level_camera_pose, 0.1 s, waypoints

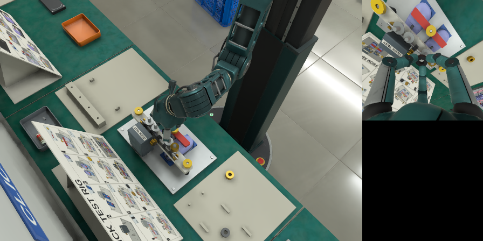R -16 891 486, -6 100 2, 82 6 -56, 21, tips 0 -20 151, 15 9 152, -16 9 152. Base. Camera 1051, 3 86 50, 100 -3 0
R496723371494600502582506444021t500500500i500500500m500500500 B500500500

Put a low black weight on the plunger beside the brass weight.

R497726369497600504582505444007t500509496i492492495m507492495
